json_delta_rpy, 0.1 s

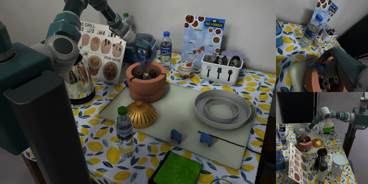R 192 -733 180, -2 -3 -100, -68 -74 3, 24, tips 15 27 124, 24 66 125, 7 66 125, -10 40 65, -21 38 58. Base. Camera -560 183 845, 53 -60 -60, -77 -63 -4

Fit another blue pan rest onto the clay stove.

{"arm": {"position": {"x": -10.7, "y": 4.9, "z": 7.4}, "rotation": {"roll": 0.0, "pitch": -0.1, "yaw": -3.6}, "grip": 0.28, "little": {"little_x": -0.6, "little_y": 1.4, "little_z": 1.3}}}
